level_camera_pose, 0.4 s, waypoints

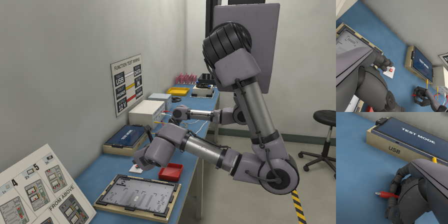R -46 644 1157, -1 96 -29, -95 8 29, 0, tips 16 36 107, 22 56 108, 5 43 69, -11 40 61, -27 38 56. L -82 455 818, 24 23 94, 82 -57 -7, 96, tips 15 12 123, 26 -105 124, 5 -106 125, -16 -106 122, -40 -102 103. Base. Camera 1440, -1 35 94, 100 3 0
R488661539499596471405508529000t500500500i500500500m500500500r500500500l500500500 L480614455524523594582443493096t500500500i500500500m500500500r500500500l500500500 B500500500

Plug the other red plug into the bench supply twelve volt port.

R489661539499596471405508529000t501506498i500494498m500500495r500501496l500501497 L480614454
